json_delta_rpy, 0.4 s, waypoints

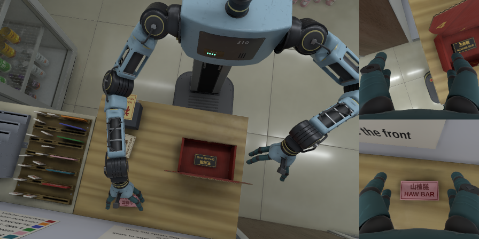R 679 -312 912, 63 5 -78, 7 -100 0, 112, tips 19 -66 131, 19 66 131, -19 66 131, -19 -66 131. L 471 208 1021, 42 -18 -89, -35 -94 3, 112, tips 19 66 131, 19 -66 131, -19 -66 131, -19 66 132. Base. Camera 531 -107 1919, -21 -3 -98, -12 99 0

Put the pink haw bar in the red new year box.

{"right": {"position": {"x": 9.0, "y": 0.8, "z": -35.2}, "rotation": {"roll": -0.1, "pitch": 0.1, "yaw": -1.6}, "thumb": {"thumb_x": 0.0, "thumb_y": -0.1, "thumb_z": 0.0}, "index": {"index_x": 0.0, "index_y": -0.1, "index_z": 0.0}, "middle": {"middle_x": 0.0, "middle_y": -0.1, "middle_z": 0.1}}, "left": {"position": {"x": 1.0, "y": 0.2, "z": -0.6}, "rotation": {"roll": -0.1, "pitch": 0.0, "yaw": 0.0}, "thumb": {"thumb_x": 0.0, "thumb_y": 0.5, "thumb_z": 0.2}, "index": {"index_x": 0.0, "index_y": 1.0, "index_z": 0.2}, "middle": {"middle_x": 0.0, "middle_y": 1.0, "middle_z": 0.2}, "ring": {"ring_x": 0.0, "ring_y": -0.1, "ring_z": 0.1}}, "base": {"forward": -0.1, "left": 0.1, "turn_left": 0.0}}
